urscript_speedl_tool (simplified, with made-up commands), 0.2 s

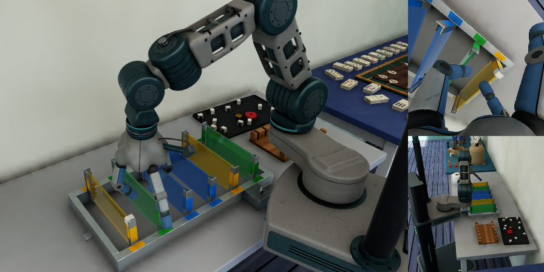R -122 543 628, -6 99 8, -84 -1 -54, 26, tips 0 -23 157, 115 0 146, 0 22 157, -115 0 146. Base. Camera 692, 1 54 84, 100 -2 0

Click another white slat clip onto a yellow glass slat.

speedl(in_tool([-0.121, -0.197, 0.009, 0.02, 0.03, 0.39]), a=5)
rq_move(210)
set_thumb([0.000, 0.000, 0.000])
set_index([0.019, 0.000, -0.014])
set_middle([0.000, 0.006, -0.001])
set_ring([-0.020, 0.000, -0.019])
set_base([0.000, 0.000, 0.00])
